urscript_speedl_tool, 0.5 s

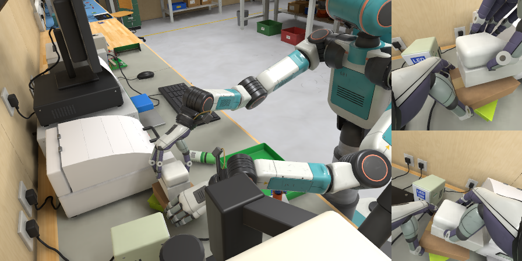R -116 555 643, 1 91 -41, -92 -15 -36, 69, tips 15 5 123, 21 91 122, 4 86 123, -13 86 119, -27 85 106. L -84 644 594, -30 85 43, 87 6 49, 93, tips 16 12 121, 21 -108 117, 4 -107 122, -12 -101 119, -28 -99 99. Camera 1567, -5 55 84, 100 9 0

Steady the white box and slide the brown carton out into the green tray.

speedl(in_tool([0.001, 0.001, -0.002, 0.00, 0.00, 0.00]), a=5) # right
rq_move(108) # right
set_thumb([0.000, 0.000, 0.000]) # right
set_index([0.000, 0.000, 0.000]) # right
set_middle([0.000, 0.000, 0.000]) # right
set_ring([0.000, 0.000, 0.000]) # right
set_little([0.000, 0.000, 0.000]) # right
speedl(in_tool([-0.063, 0.020, -0.042, 0.16, -0.02, -0.25]), a=5) # left
rq_move(11) # left
set_thumb([0.001, 0.012, -0.001]) # left
set_index([0.001, -0.011, -0.002]) # left
set_middle([0.001, -0.008, -0.001]) # left
set_ring([0.000, 0.000, 0.000]) # left
set_little([0.000, 0.000, 0.000]) # left
